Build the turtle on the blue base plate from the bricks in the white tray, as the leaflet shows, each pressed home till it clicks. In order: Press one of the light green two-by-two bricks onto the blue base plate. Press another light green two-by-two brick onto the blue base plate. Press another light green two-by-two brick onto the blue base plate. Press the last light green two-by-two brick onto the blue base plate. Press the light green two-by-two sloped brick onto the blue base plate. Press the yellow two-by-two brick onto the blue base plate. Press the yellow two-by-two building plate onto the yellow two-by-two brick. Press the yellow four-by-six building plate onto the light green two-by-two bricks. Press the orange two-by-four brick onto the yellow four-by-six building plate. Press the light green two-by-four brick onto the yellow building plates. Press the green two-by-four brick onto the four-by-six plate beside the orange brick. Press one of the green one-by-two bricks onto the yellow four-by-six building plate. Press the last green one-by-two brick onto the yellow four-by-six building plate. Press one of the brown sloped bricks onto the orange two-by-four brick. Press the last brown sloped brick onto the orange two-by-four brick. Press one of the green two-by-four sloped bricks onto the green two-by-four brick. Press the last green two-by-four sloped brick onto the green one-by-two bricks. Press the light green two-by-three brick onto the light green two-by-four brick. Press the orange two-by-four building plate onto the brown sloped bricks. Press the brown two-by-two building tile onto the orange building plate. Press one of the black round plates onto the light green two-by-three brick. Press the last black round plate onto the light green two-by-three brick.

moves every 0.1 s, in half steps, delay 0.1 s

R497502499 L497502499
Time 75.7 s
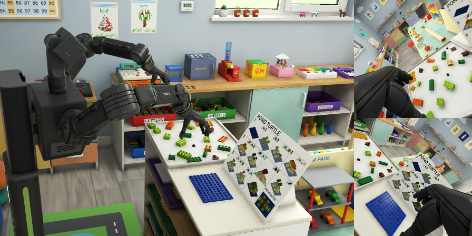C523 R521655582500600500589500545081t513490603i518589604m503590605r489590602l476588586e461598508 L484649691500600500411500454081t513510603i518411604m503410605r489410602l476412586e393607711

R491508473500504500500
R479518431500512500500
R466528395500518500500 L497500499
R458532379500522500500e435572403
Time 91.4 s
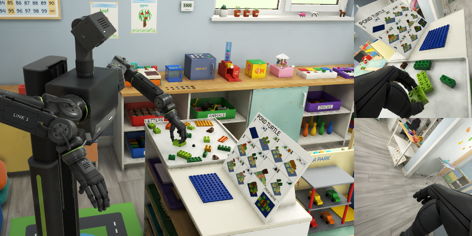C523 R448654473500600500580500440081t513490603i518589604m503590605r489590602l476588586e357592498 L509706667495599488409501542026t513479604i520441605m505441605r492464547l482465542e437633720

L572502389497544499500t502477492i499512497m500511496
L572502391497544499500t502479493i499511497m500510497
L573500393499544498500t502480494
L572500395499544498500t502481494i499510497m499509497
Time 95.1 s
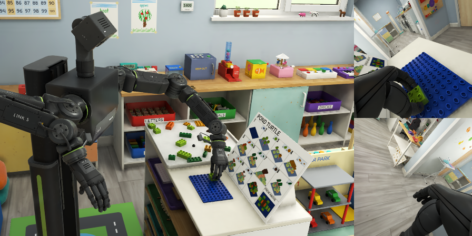C523 R448654473499600500580501440081t513490603i518589604m503590605r489590602l476588586e357592498 L548715608486599495476502597026t513479604i520440605m505441605r492464547l482465542e503642679

L498508501t502477492
L498512501
L498516501
L499518503t502474491i499514496m500512496
L499520503t502473490
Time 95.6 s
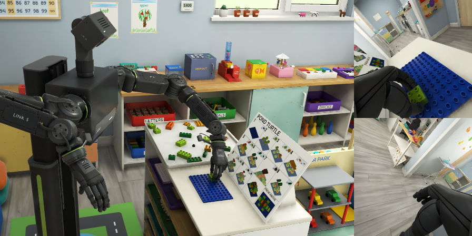C523 R448654473500600500580500440081t513490603i518589604m503590605r489590602l476588586e357592498 L548715608486599495476502597026t513479604i520440605m505441604r492464547l482465542e503642679

L499518503
L498518501
hold
L498510501
L498502501
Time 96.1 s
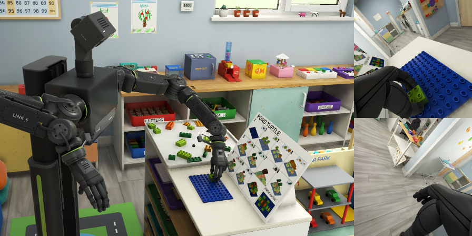C523 R448654473500600500580500440081t513490603i518589604m503590605r489590602l476588586e357592498 L548716608486599495475502597026t513479604i520441605m506441604r492464547l482465542e503643679

L499500503
hold
hold
hold
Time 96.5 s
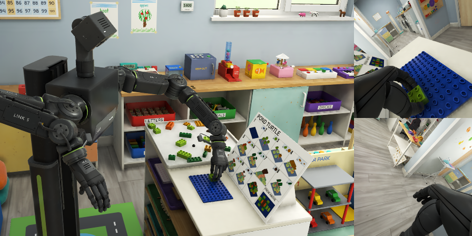C523 R448654473499600500580501440081t513490603i518589604m503590605r489590602l476588586e357592498 L548716608486599495476501597026t513479604i520441605m506441605r492464547l482465542e503642679

Lt501486496i499507498m500506498
L498502501t500501500i500501500m500501500
Li500499500m500499500
Lt500501500i500499500m500499500
Lt500501500i500498500m500498500
Lt500502500i500497500m500497500
Lt500510500i500492500m500492500r500500501l500501503
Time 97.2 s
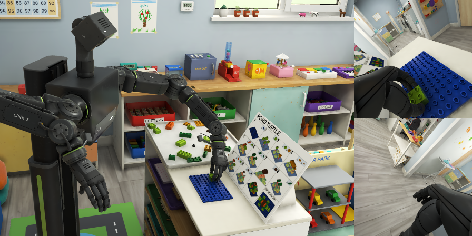C523 R448654473499600500580501440081t513490603i518589604m503590605r489590602l476588586e357592498 L548716608486599495476501597031t513482604i520439605m506439605r492464547l482465542e503642679

Lt500508500i500494500r500501505
Lm500496500r500501504l501502505
Lr500501506l500501502
Ll500500501
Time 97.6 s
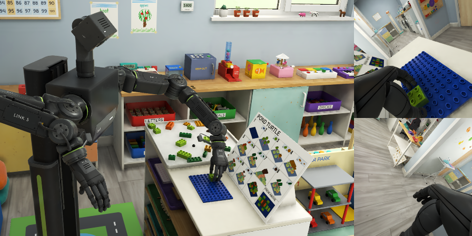C523 R448654473499600500580501440081t513490603i518589604m503590605r489590602l476588586e357592498 L548716608486599495476501597045t513490604i520432605m506432605r492465550l482466546e503642679

Lr500501504l500500501
L498500501t500499500r500500502
L498498501
L498492501l500500501
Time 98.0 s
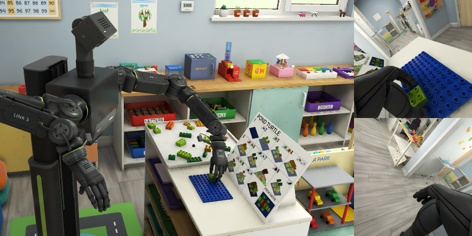C523 R448654473499600500580501440081t513490603i518589604m503590605r489590602l476588586e357592498 L548716608486599495476501597046t513490604i520432605m506432605r492466555l482467548e503642679

L499482503l500500501
L495468509l500500501
L490454517l501500502e492462527
L475452540500496500500l500500501
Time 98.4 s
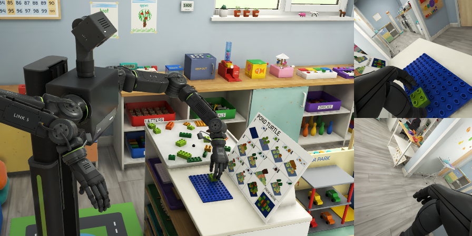C523 R448654473499600500580501440081t513490603i518589604m503590605r489590602l476588586e357592498 L548712609486599495476501597045t513490604i520432605m506432605r492466555l482467549e502641680

L458460573500492500500l500500501
L444476602500486500500
L441486621501480497500
L447494629501474497500
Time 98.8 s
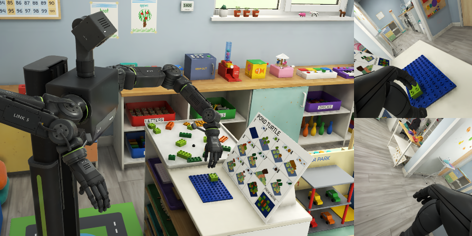C523 R448654473499600500580501440081t513490603i518589604m503590605r489590602l476588586e357592498 L542706621487599494470501595045t513490604i520432605m506432605r492466555l482467550e496635691

L455498633501468497500
L463500633502462499500
L472500634504458498500
L483500628504454498500
